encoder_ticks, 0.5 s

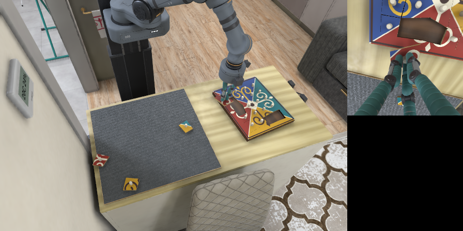R joints -29 -8 51 91 -12 45 57, 524 327 80, -1 -1 -100, 51 86 -1, 10. Torso joints 887. Base. Camera 1136 -127 921, -56 19 -81, 32 95 0
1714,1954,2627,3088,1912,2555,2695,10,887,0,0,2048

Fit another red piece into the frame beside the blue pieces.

1646,1976,2735,2929,1897,2602,2887,0,887,0,0,2048
